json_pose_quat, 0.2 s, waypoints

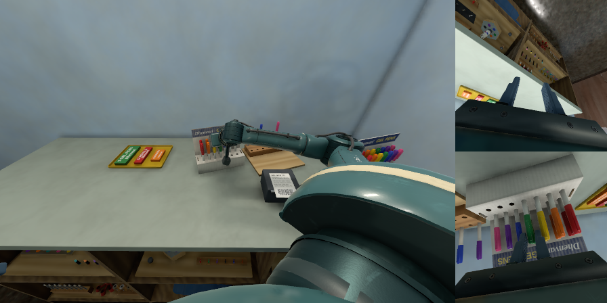R 549 -395 141, 73 -30 -62, 39 92 1, 17. L 467 244 139, 42 -7 -90, 17 99 0, 46. Base. Head -40 36. Camera 97 -56 494, 62 -52 -58, -64 -77 0
{"right": {"position": [0.549, -0.395, 0.141], "rotation": [0.429, 0.183, 0.881, -0.081], "gripper": 0.017}, "left": {"position": [0.467, 0.244, 0.139], "rotation": [0.218, 0.084, 0.972, -0.018], "gripper": 0.046}, "base": [0.000, 0.000, 0.000], "head": [-0.698, 0.621]}

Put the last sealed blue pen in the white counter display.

{"right": {"position": [0.536, -0.391, 0.151], "rotation": [0.429, 0.183, 0.881, -0.080]}}
